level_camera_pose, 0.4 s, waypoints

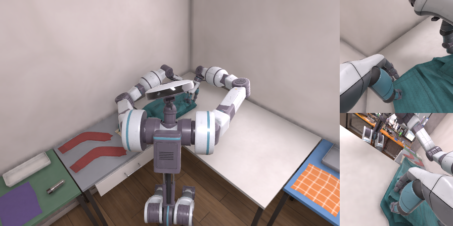R 123 1229 1527, -6 100 -7, -74 -9 -67, 36, tips 22 30 153, 29 86 155, 6 86 154. L 4 1231 1699, -7 100 -5, -74 -8 -67, 36, tips 21 -30 153, 30 -86 155, 6 -86 155. Base. Camera 1292, -3 66 75, 100 5 0
R531807632494600493426491433036t500500500i500500500m500500500 L501808675493600495426492433036t500500500i500500500m500500500 B500500500

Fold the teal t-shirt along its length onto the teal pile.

R531809632494600493426491433036m500500501 L501809675493600495426492433035t500499500i500500499 B499500500
